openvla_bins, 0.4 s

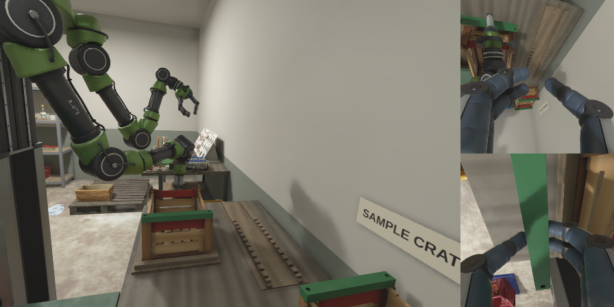R -252 179 1061, -14 99 10, 28 13 -95, 19, tips 0 -18 143, 12 18 146, -12 18 146. L -199 -209 1156, 37 91 -17, 87 -28 40, 18, tips 0 18 145, 12 -17 146, -12 -17 146. Base. Camera 490, 6 -98 -18

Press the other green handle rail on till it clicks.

135 94 94 126 132 129 8 128 128 128 128 128 128 128 128 128 128 128 128 128 128 128 37 128 128 128 128 128 128 128 128 128 128 128 128
